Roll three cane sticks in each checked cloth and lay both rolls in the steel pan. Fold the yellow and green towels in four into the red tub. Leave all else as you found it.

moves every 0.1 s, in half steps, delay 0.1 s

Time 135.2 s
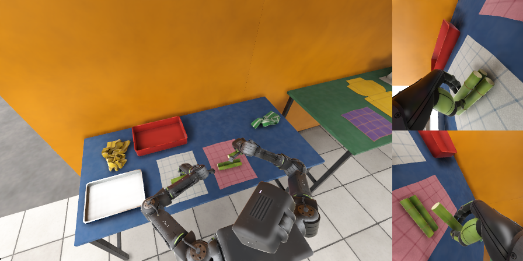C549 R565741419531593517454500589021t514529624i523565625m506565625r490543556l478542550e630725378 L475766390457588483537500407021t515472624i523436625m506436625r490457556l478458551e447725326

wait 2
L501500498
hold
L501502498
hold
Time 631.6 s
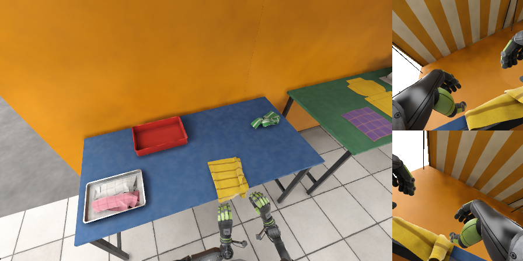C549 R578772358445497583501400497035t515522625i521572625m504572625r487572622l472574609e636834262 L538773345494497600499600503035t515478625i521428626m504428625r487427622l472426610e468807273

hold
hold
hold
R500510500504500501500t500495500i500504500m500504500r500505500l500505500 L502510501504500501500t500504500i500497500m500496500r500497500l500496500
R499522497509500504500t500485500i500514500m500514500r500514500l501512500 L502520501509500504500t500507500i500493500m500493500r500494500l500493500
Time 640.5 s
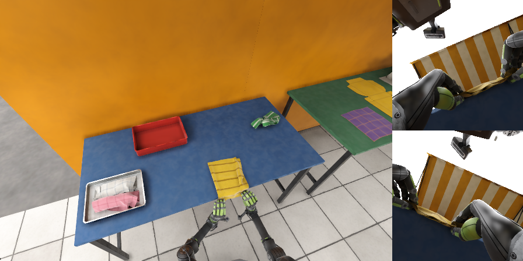C549 R570788371449435556521427435001t515535626i521552626m504551627r487550623l472557610e612825293 L534787360509429570477567570000t515462625i521448626m505448626r488452622l472451609e483806290

Rt501521492i499487495m500494496l500492499 Lt504469486i499517493m500508496
Rt503533485i497481491m501490494 Lt503474489i499514494
Rt504539480i496477489m501488494r502493496 Lt503473489i498515494
R502498501 L501496498t503479492i500512495m500506497
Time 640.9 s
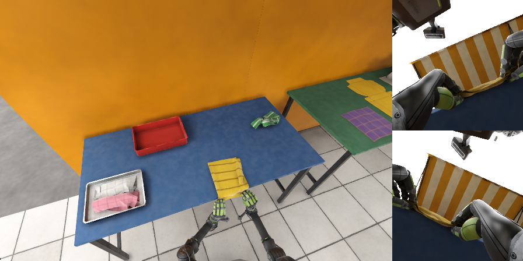C549 R570788371449435556521427435000t516537625i523551626m505551626r487549623l472550609e612825293 L534787360509429570477567570000t514462625i520448626m504448626r488452622l472451609e483806290

Rt504537481 Lt502484495i501509497m500505498
R500498500 L501496498t502489497i502507498m500504499
R500498500499498502500r501497499 L501496496i500507498
hold
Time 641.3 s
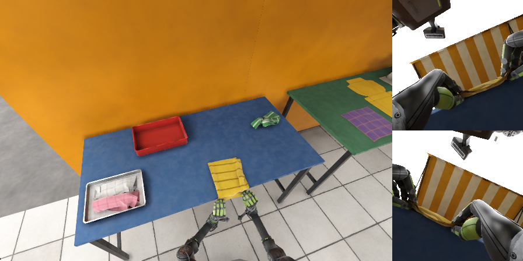C549 R570788370449435556521427435000t516538625i522551626m506550625r488545621l472549609e612825292 L534787360509429570477567570000t515463625i522449626m503448626r488453622l472451609e482806290

R500496500r500498499 L501496496t501487496
R501496498
R501496498 L501494496
hold
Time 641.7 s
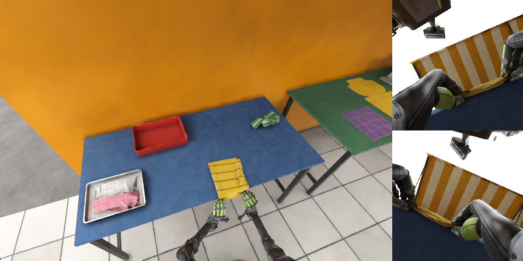C549 R570788370449435556522427435000t516538625i522551626m506550625r488545620l472549609e612826292 L534787359509430570477567570000t515463626i521449626m503448626r488453622l472451609e482806290

R501496498 L501494496
L502494494
R501494498
R501496498 L501498496t501486496i499507498m501504498
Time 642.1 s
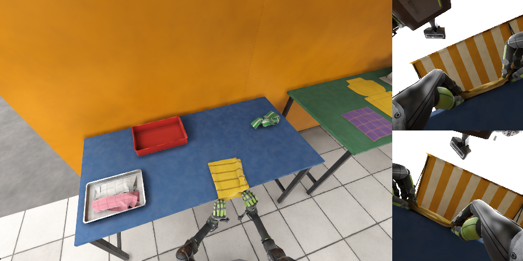C549 R570788370449435556522427435000t516538625i522551626m507550625r488544620l472549609e612826292 L535786359509429570477567570000t515463625i521449626m503448626r488453622l472451609e482805289

Lt501485495
R501498496 Lt501484495i499508497m501505498
L503498499t501483494i499509496
Lt502482494i499510496m500506497
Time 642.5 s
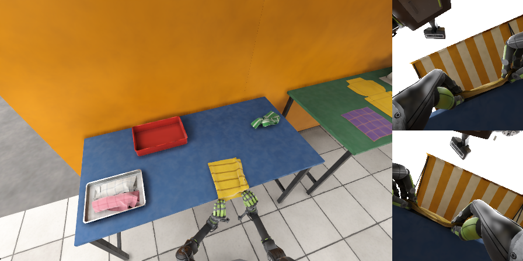C549 R571787370449435556522427435000t516538625i522551626m507550626r488544620l472549609e612826291 L535786359509429570477567570000t515463625i521448626m504448626r488453622l472451609e481805289

Lt502481493i499511496
Lt502480493
Lt502479493
hold
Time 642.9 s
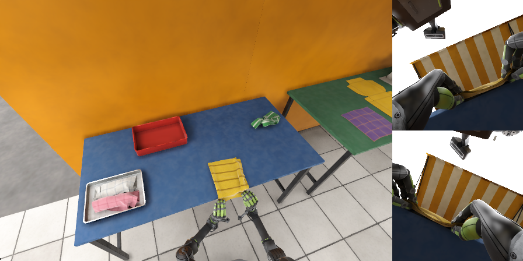C549 R571787370449435556522427435000t516538625i522551626m507550626r488544620l472549609e612826291 L535786359509429570477567570000t515462626i521448626m504448626r488453622l472451609e482806289

Lm501506497
Lt502479492i499512495
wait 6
R502494494496500500500 L502494494496500500500
R504490491490500498500e514514475 L502492488492500499500
